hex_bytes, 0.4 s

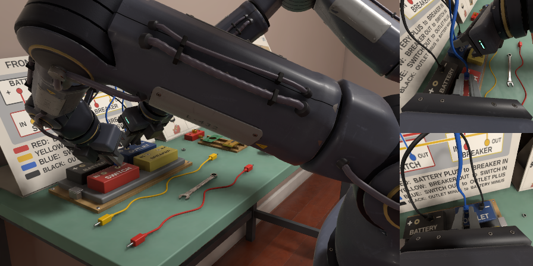R -168 302 887, -51 71 48, 69 0 73, 11. L -179 302 769, 25 70 67, 94 0 -35, 11. Base. Camera 374, 0 30 95, 100 0 0

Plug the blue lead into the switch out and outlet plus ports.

7A28018607FF7D17FEFFF7AA80085B7F87EE7F7FFF800800800
